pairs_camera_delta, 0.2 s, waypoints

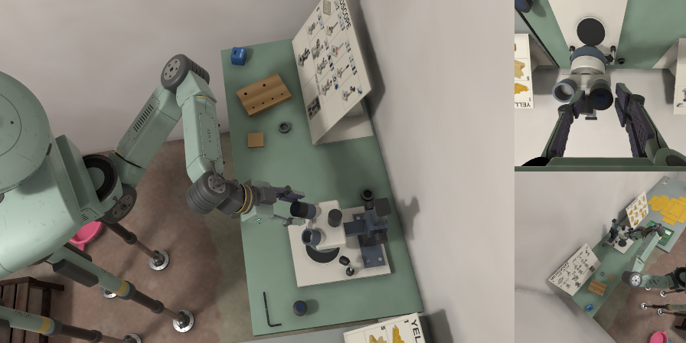R 90 88 1080, 78 18 60, -12 -90 43, 50. Base. Camera 1295, -10 -42 -90

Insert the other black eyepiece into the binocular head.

position x=-18 y=+4 z=-19 rotation rx=+0.1 ry=-1.2 rz=+1.1 grip=+12 | base forward=+0 left=+0 turn_left=+0.0
